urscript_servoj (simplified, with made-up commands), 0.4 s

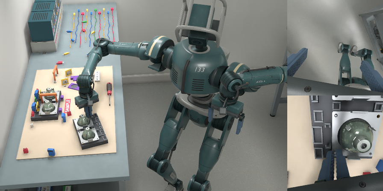R joints 73 75 -77 104 -95 88 -42, 418 -395 53, 0 0 -100, 95 -32 0, 7. L joints -13 127 35 106 130 -96 34, 366 316 324, 0 0 -100, 0 -100 0, 110. Torso joints 376. Base. Camera 1443 740 1339, -63 -48 -61, -60 80 -1
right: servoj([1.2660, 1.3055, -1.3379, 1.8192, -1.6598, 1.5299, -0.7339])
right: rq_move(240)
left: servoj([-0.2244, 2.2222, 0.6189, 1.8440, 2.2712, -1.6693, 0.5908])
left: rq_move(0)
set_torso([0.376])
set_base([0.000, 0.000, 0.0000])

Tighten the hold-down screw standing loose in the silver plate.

right: servoj([1.2472, 1.3035, -1.3153, 1.8197, -1.6656, 1.5368, -0.8187])
right: rq_move(205)
